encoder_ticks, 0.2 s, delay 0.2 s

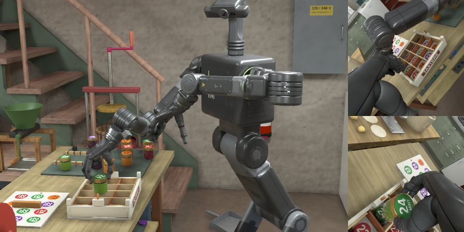R joints 48 1 -48 80 5 -90 53, 558 6 144, 0 -1 -100, 99 -13 0, 44, tips 15 16 125, 24 75 126, 6 75 125, -10 43 56, -22 41 51. L joints 109 65 -104 133 89 -51 15, 347 150 291, 0 0 -100, -57 82 0, 96, tips 15 12 123, 21 -106 124, 4 -106 125, -13 -107 122, -28 -104 102. Torso joints 375. Base. Camera 1010 1564 740, -42 -88 -23, -90 44 -2
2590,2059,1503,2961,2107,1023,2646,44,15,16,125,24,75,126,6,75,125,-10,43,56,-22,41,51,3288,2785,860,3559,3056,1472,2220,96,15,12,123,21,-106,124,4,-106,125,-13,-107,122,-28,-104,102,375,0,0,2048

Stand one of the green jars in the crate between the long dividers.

2585,2061,1504,2957,2106,1033,2646,29,16,43,118,23,62,123,6,63,122,-10,43,56,-21,41,51,3288,2786,860,3559,3057,1472,2218,96,15,12,123,21,-106,124,4,-106,125,-13,-107,122,-28,-104,102,375,0,0,2048
